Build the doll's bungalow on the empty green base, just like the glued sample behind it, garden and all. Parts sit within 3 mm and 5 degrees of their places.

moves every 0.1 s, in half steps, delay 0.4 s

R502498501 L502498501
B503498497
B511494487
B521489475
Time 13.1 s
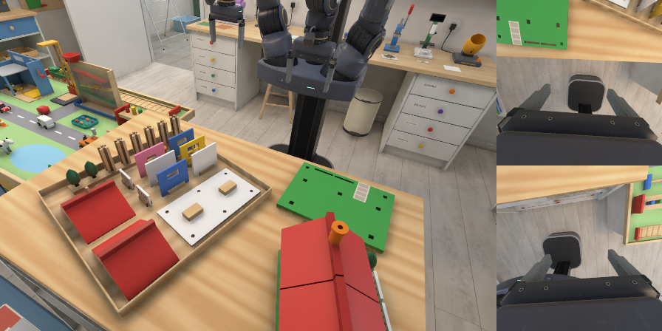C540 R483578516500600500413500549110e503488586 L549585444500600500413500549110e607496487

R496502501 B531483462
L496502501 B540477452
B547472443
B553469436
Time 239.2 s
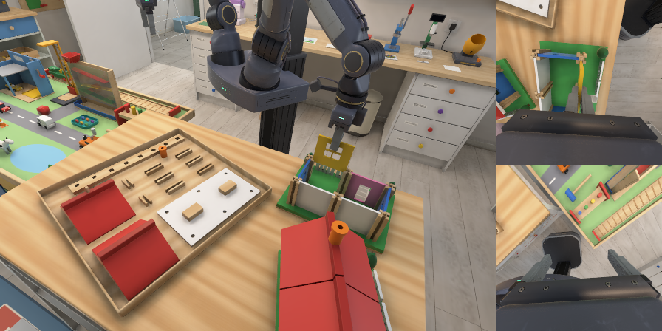C540 R401578553500600500451500587110e454489602 L563605393499600499551501586005e523501443

L499566502e521524472
L501564503e525524473
L501552503e521522478
L499540502e517518483
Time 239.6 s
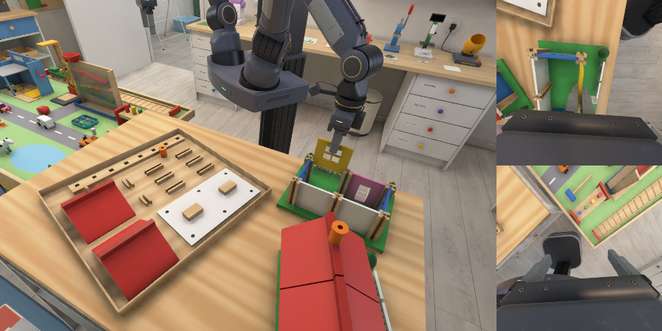C540 R401578553500600500451500587110e454489602 L563609393500600500551500586005e523503440

L499526502e514512490
L499512502e508506495
Le503502499
hold
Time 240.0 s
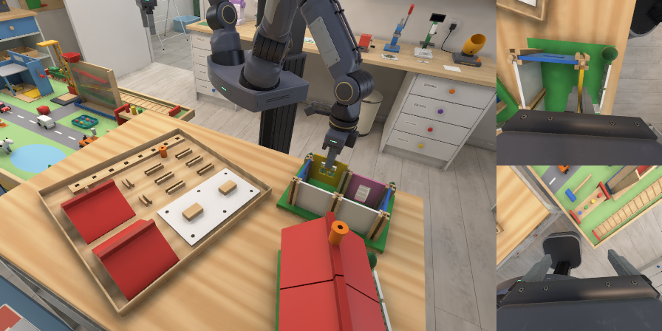C540 R401578553500600500451500587110e454488602 L563623393500600500551500586005e527508435

hold
L501502503500500500519
hold
hold
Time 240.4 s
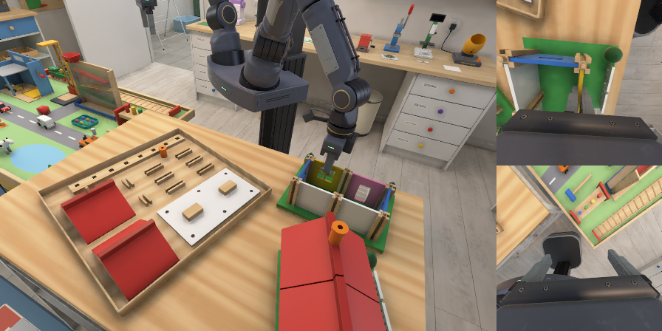C540 R401578553500600500451500587110e454488602 L563626393500600500551500586005e529509433

hold
hold
hold
hold
hold
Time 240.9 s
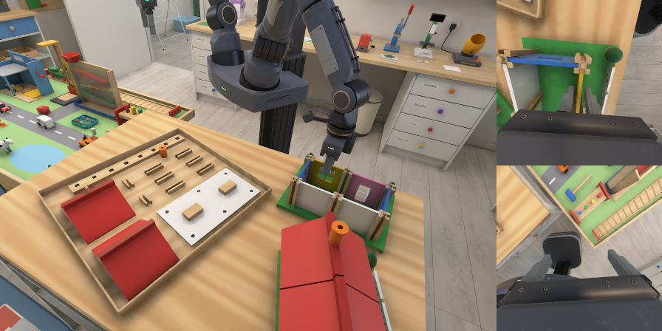C540 R401578553500600500451500587110e454489602 L563627393500600500551500586024e529509433

L498480499499498502522
L490460498499496502500
L474446495500490500500
L457446490500482500500
L436460483500474500500
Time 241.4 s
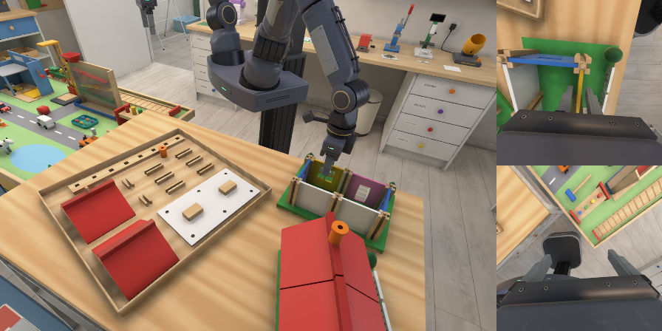C540 R401578553500600500451500587110e454489602 L563627393500600500551500586024e529509433

L422480480500466500500e456492509
L413492477500464500500
L413498477500464500500
L415504477500462500500
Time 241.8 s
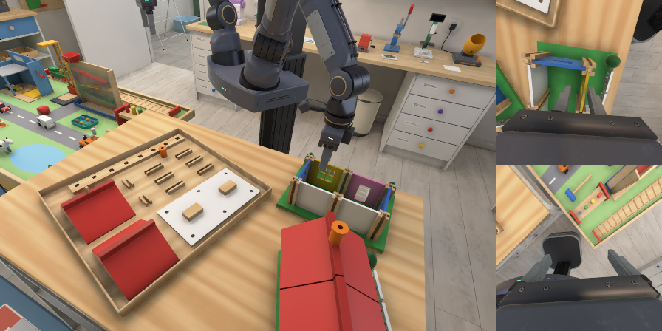C540 R401578553500600500451500587110e454489602 L557617392500600500544501590039e526504439

L416508480500462500500
L414514479500464500500
L415520477500464500500e438526488
L416522478499464502500e436532487
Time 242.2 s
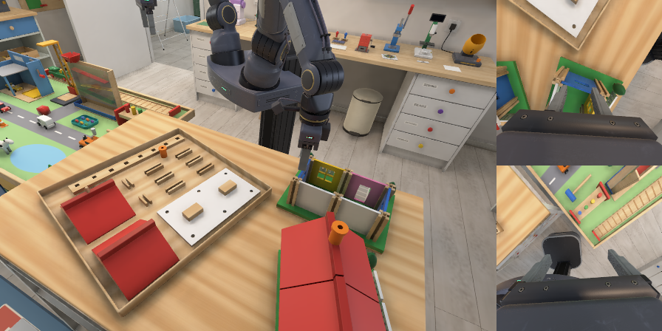C540 R401578553500600500451500587110e454489602 L539614387500600500520500598046e517503440

L415522477499464502500
L416522478500464500500
L414522479500462500500
L412522478499462502500
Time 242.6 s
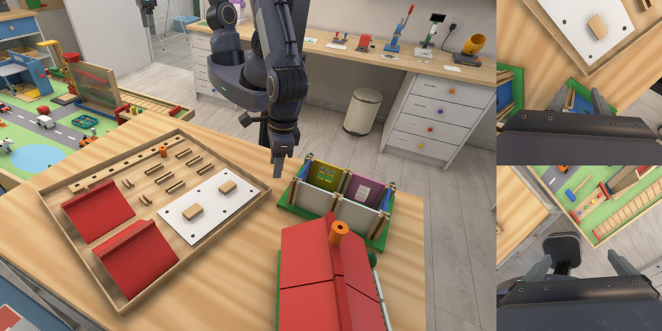C540 R401578553500600500451500587110e454488602 L521618381501600500492500600046e505507438

L415522477499464502500
L415522477500464500500
L415520477500464500500e445550499
L420520479500466500500e449550500
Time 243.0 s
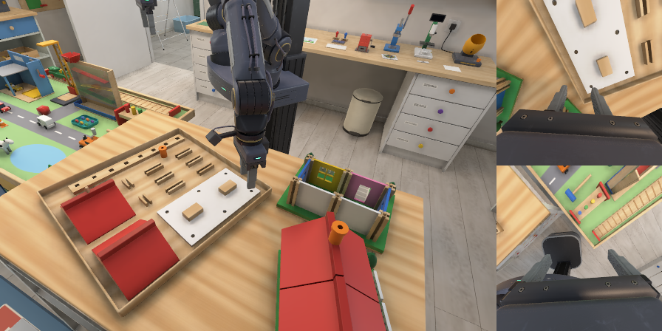C540 R401578553500600500451500587110e454489602 L502623376500600500465500594046e492515436

L430520483499468502500e460548498
L443526486497474501500
L459530489499482502500
L479530494
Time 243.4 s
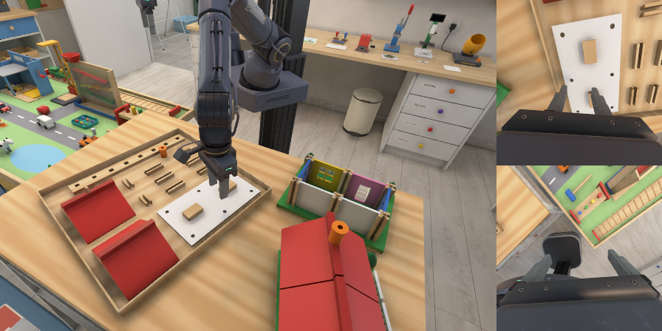C540 R401578553500600500451500587110e454489602 L483628371500600500442500581046e481524435

L494524498500498500500
L500512500
hold
hold
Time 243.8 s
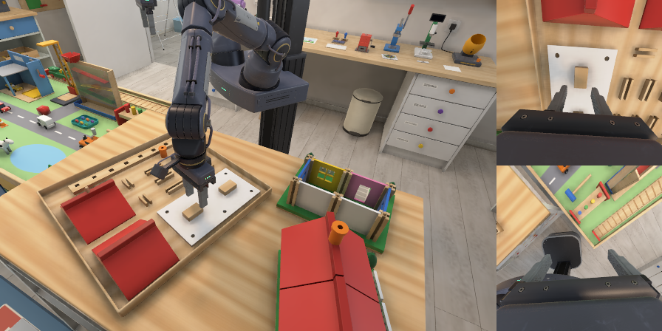C540 R401578553500600500451500587110e454489602 L471633368500600500427500569046e474534435

hold
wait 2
L502512501
L504526501498498499500
L504530501
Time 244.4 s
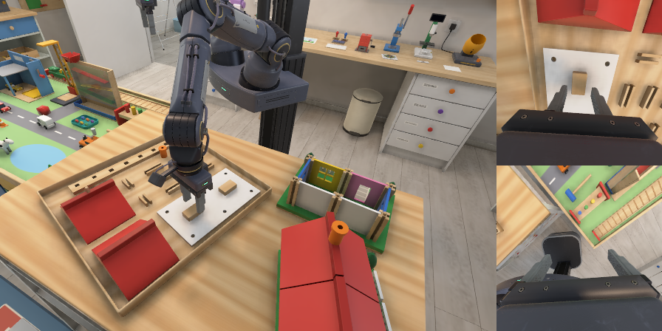C540 R401578553500600500451500587110e454489602 L470637367500600500427500568046e473537434

L501522503
hold
L502502501
L502498501
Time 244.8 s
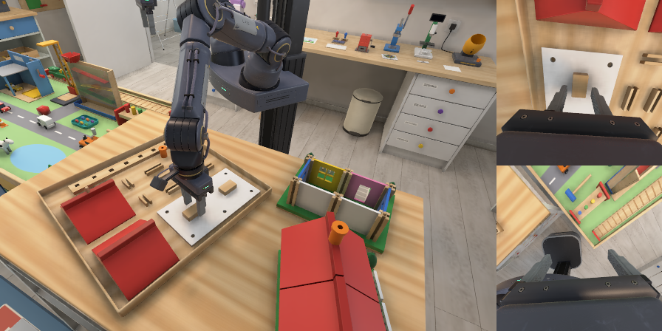C540 R401578553500600500451500587110e454489602 L470641367500600500426501567046e473538433

hold
L501498503499500502460
L501498503499500502460
L502498501500500500460
L500498500500500500460
